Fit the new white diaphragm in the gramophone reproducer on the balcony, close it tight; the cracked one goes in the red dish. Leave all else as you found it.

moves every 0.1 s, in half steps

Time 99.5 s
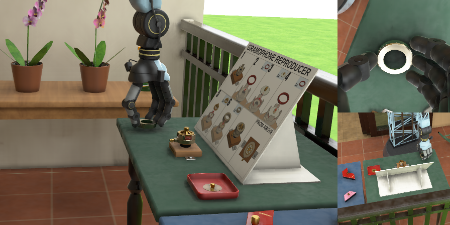C514 R491599618500600500576500565052t500463675i530531677m500538679r470532677e446425599

R522476464501456502500
R528474455503438501500
R530474448502424499500
R531472446500414500500
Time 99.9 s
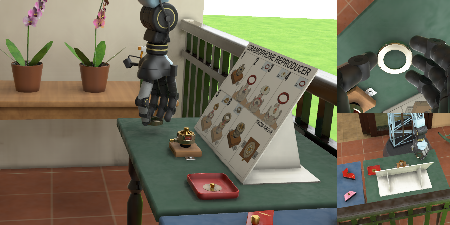C514 R496594609500600500541500591052t500463675i530531677m500538679r470532677e445423584

R532472450500410500500
R530476450502410499500
R529478453502412499500
R528478455500414500500e493516412
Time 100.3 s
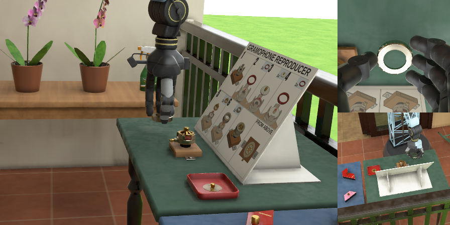C514 R502588598500600500476500597051t500463675i530531677m500538679r470532677e444425566

R526480456500414500500e491520415
R527480453502416499500
R528480455502418499500
R528482455500420500500
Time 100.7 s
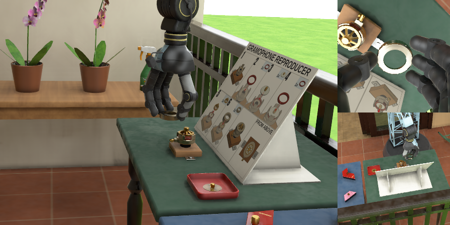C514 R508584589500600500423500564051t500463675i530531677m500538679r470532677e442429548

R529486453500422500500
R530488450500422500500
R532496448502428499500
R530506450502436499500
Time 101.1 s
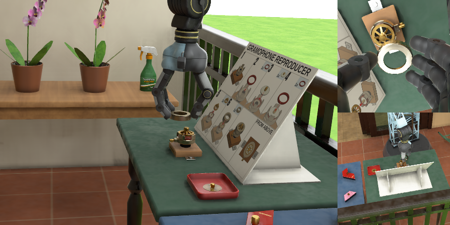C514 R514581578499600500401499512051t500463675i530531677m500538679r470532677e440436534

R522520464500452500500
R511530482500472500500
R504530494499488498500
R501522497499496498500t500507499i500499500m500490498r500499500
